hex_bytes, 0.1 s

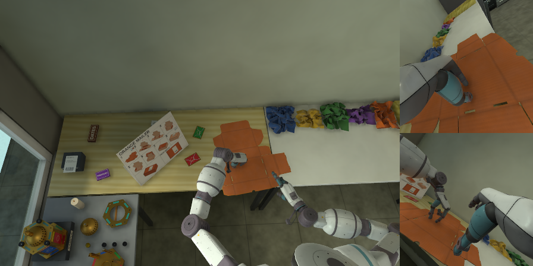R 425 1612 527, -30 70 64, -30 -71 64, 86, tips 21 -14 152, 22 129 153, 8 55 93. L 227 1754 702, 0 100 0, -93 0 -36, 11, tips 21 -35 153, 23 -80 155, 8 -55 93. Base. Camera 2578, -1 88 47, 100 1 0

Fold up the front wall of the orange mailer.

8067F881480080080053080281C8057FA7B380D800800800800800800800800800DB2800800800800800800800800800800800800
